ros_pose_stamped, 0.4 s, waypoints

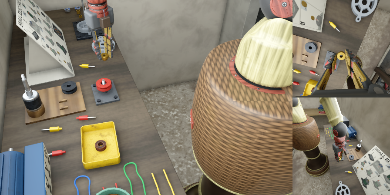R 516 -329 123, 1 -1 -100, -76 -65 0, 29. Camera 309 561 699, 4 -74 -67, -100 -4 -1
pose: {position: {x: 0.5162, y: -0.3286, z: 0.1235}, orientation: {x: 0.908, y: -0.418, z: 0.006, w: 0.004}}
gripper: {position: 0.0293}

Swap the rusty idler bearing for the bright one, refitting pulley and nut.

pose: {position: {x: 0.5102, y: -0.2396, z: 0.1165}, orientation: {x: 0.935, y: -0.355, z: 0.003, w: 0.000}}
gripper: {position: 0.0211}
